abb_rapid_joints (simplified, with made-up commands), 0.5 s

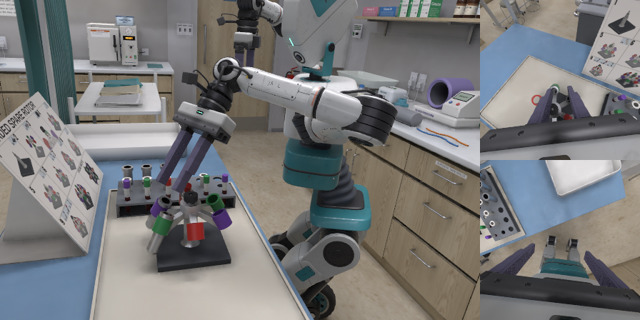R joints 146 1 -96 78 -34 98 -102, 299 57 281, 0 0 -100, 0 -100 0, 128. L joints 57 121 -39 123 79 -87 75, 301 617 169, 28 55 -78, 91 -42 3, 40. Torso joints 261. Base. Camera 13 1221 486, 22 -90 -37, -96 -26 6
T_ROB_R: MoveAbsJ [146.0,1.3,-95.7,77.9,-34.3,97.9,-102.3], v10, fine, tool0;
T_ROB_R: g_MoveTo 128.0;
T_ROB_L: MoveAbsJ [57.0,120.6,-39.1,122.6,78.7,-87.3,74.8], v10, fine, tool0;
T_ROB_L: g_MoveTo 39.5;
Set_torso [261.3];
Set_base [0.0,0.0,0.0];

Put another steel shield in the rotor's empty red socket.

T_ROB_R: MoveAbsJ [146.0,1.4,-95.7,78.0,-34.3,97.9,-102.3], v10, fine, tool0;
T_ROB_L: MoveAbsJ [25.3,106.7,-2.1,117.7,83.3,-106.4,99.2], v300, fine, tool0;
